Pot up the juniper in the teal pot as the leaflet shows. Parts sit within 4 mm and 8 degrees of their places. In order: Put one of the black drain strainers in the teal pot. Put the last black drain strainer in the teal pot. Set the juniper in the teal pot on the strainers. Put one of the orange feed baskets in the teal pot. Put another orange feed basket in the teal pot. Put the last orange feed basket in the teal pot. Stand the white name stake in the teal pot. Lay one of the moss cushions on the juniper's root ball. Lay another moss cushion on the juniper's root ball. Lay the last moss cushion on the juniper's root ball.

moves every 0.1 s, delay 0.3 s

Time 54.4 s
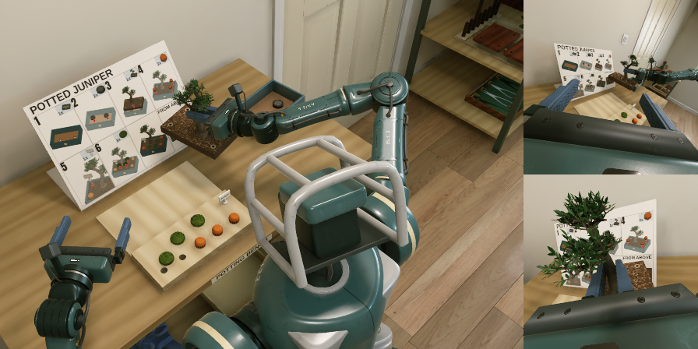C548 R452735516417518553554502584018e569707496 L416715410507507600600496493110e417781327

R509496517500517501500
R509495517500516500500
R509495517501516500500
R509495518501517500500
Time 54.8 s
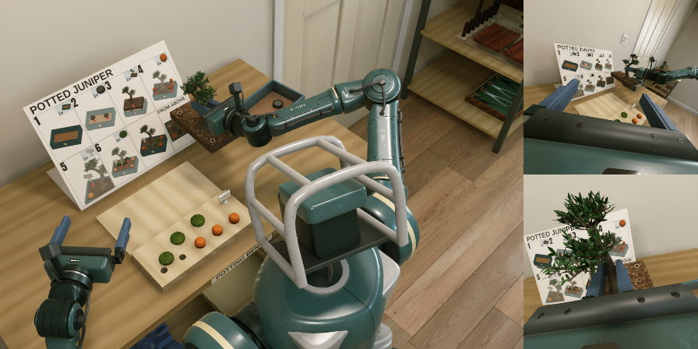C548 R455734523432517572573502568018e564704495 L416715410507507600600496493110e417781327

R509496518500517501500
R509496518500516501500
R510497518500516500500
R510498519501517500500
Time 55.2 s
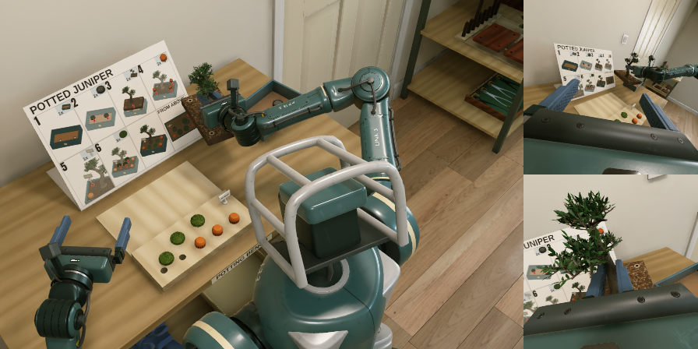C548 R459732532454517587589502546018e557702495 L416715410507507600600496493110e417781327

R509498519501517500500
R510499519501516500500
R511499519500516500500
R511499520500517500500
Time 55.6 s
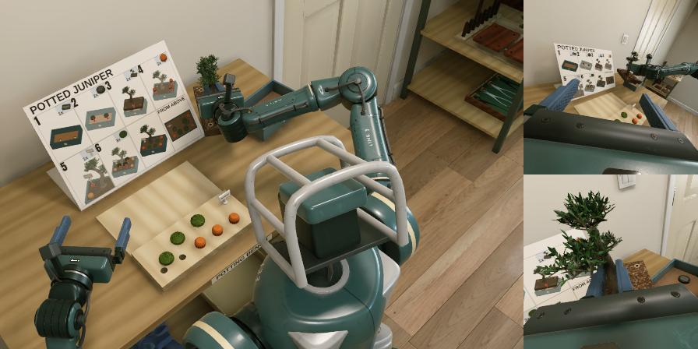C548 R463732539474517595597502526018e549702494 L416715410507507600600496493110e417781327

R510500520500517500500
R511502521501516500500
R513503521501516500500e480506497
R514504521501516500500e479507497
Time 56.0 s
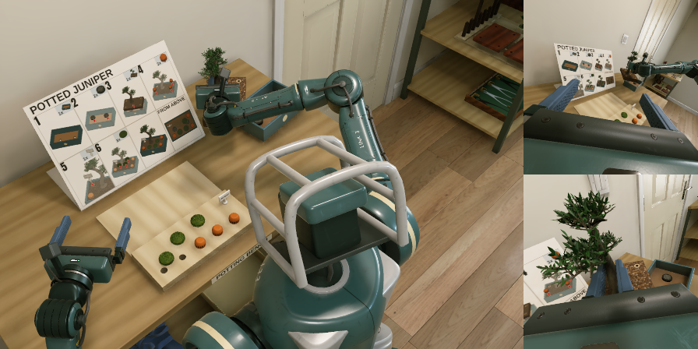C548 R467732547498518598600502502018e541704493 L416715410507507600600496493110e417781327

R514505521500516500500
R514507521500516500500
R516509522500517500500
R516511522501517500500
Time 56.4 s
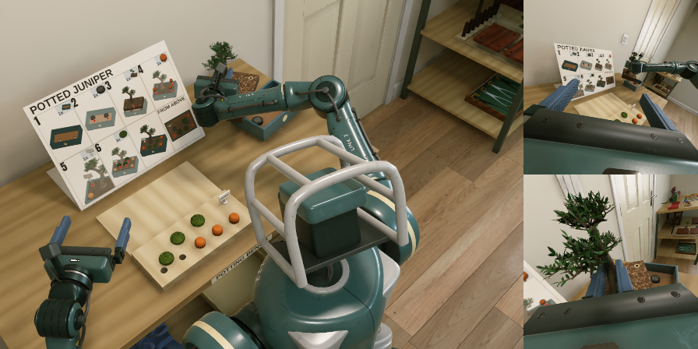C548 R473734557521517596598502478018e533708492 L416715410507507600600496493110e417781327

R518513522501516500500
R518514521500515500500
R516512518500512500500
R511508512500509499500
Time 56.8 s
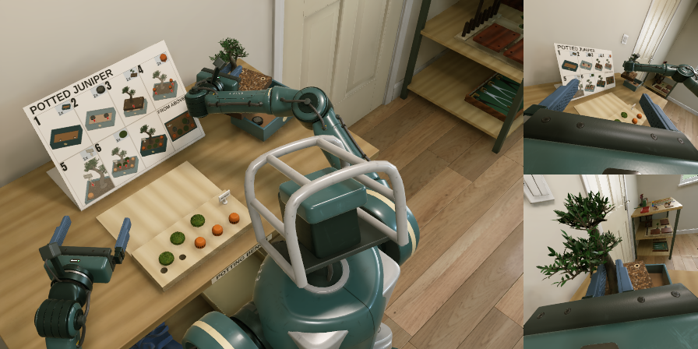C548 R480740566544518588589502455018e524716491 L416715410507507600600496493110e417781327

R506503506
R502500501
R501498500501500500500
hold
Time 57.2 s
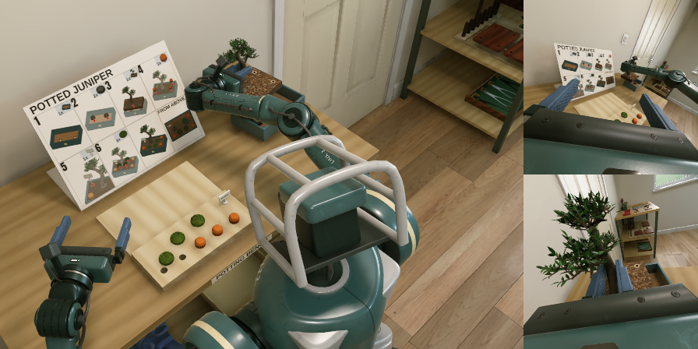C548 R484744572556518581582502443018e517724489 L416715410507507600600496493110e417781327

hold
hold
hold
hold
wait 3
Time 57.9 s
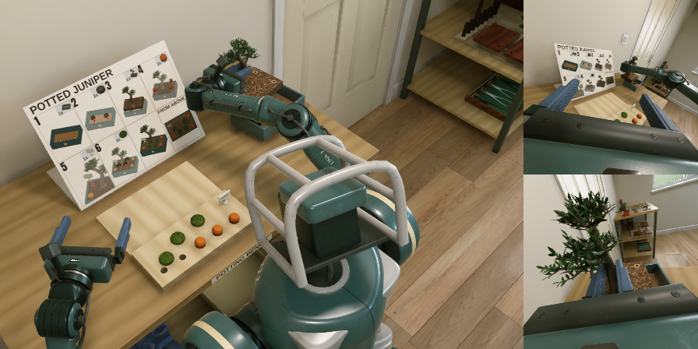C548 R485744572556517581582502443018e518724489 L416715410507507600600496493110e417781327

hold
hold
R500498499500501499500
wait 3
R510500499500499500500
R520501498e530490516
R529500498499500501500
